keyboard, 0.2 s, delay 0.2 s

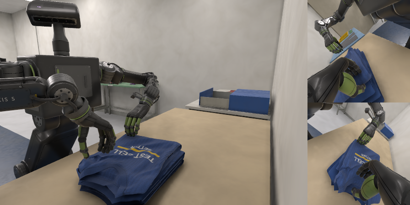R -184 258 500, -5 100 -6, 54 7 84, 40, tips 15 19 124, 21 74 125, 4 74 125, -12 75 122, -27 77 109. L -100 305 774, -11 98 -15, 53 19 83, 33, tips 15 -23 124, 21 -71 125, 4 -71 125, -13 -72 122, -28 -75 109. Base. Camera 1202, 0 21 98, 100 0 0

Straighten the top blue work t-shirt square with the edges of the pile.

L> d1 f5 w1 z4
